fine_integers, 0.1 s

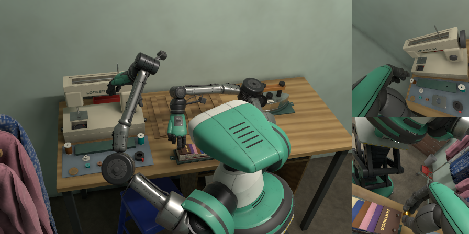R 409 -122 880, 0 0 -100, -63 78 0, 7, tips 16 34 124, 24 55 126, 7 57 125, -10 42 59, -22 40 54. L 549 25 1156, 0 0 -100, -100 0 0, 96, tips 15 12 123, 21 -106 124, 4 -106 125, -13 -107 122, -28 -104 102. Base. Camera -176 752 1986, 43 -61 -67, -80 -60 4
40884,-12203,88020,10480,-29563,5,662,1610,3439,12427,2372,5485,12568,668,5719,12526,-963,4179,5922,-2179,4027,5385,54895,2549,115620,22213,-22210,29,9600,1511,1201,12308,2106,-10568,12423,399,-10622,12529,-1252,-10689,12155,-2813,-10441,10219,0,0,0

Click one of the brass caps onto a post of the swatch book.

40787,-12262,87679,10481,-29573,-16,0,1628,4004,12264,2332,5312,12512,644,5350,12358,-966,4189,5911,-2158,4028,5375,54923,2576,115595,22210,-22207,27,9600,1511,1201,12308,2106,-10568,12423,399,-10622,12529,-1252,-10689,12155,-2813,-10441,10219,-2,5,5
